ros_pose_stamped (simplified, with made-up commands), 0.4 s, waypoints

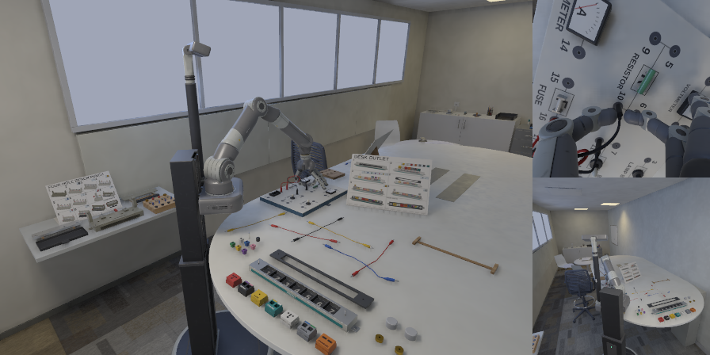R 555 372 53, 8 -4 -100, 90 -42 8, 9, tips 0 -18 158, 30 112 166, 0 14 159, -30 112 167. Base. Camera 197 -1453 798, 5 94 -35, 100 -7 -2
pose: {position: {x: 0.5553, y: 0.3716, z: 0.0534}, orientation: {x: 0.842, y: 0.538, z: 0.022, w: 0.036}}
gripper: {position: 0.0090}
thumb: {thumb_x: 0.0000, thumb_y: -0.0184, thumb_z: 0.1579}
index: {index_x: 0.0303, index_y: 0.1124, index_z: 0.1665}
middle: {middle_x: 0.0000, middle_y: 0.0139, middle_z: 0.1592}
ring: {ring_x: -0.0303, ring_y: 0.1115, ring_z: 0.1673}
base: {forward: 0.0000, left: 0.0000, turn_left: 0.000}

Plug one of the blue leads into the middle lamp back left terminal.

pose: {position: {x: 0.5724, y: 0.4082, z: 0.0745}, orientation: {x: 0.842, y: 0.538, z: 0.022, w: 0.037}}
gripper: {position: 0.0207}
thumb: {thumb_x: 0.0000, thumb_y: -0.0225, thumb_z: 0.1576}
index: {index_x: 0.0303, index_y: 0.1244, index_z: 0.1572}
middle: {middle_x: 0.0000, middle_y: 0.0209, middle_z: 0.1600}
ring: {ring_x: -0.0303, ring_y: 0.1245, ring_z: 0.1573}
base: {forward: -0.0001, left: 0.0000, turn_left: 0.000}
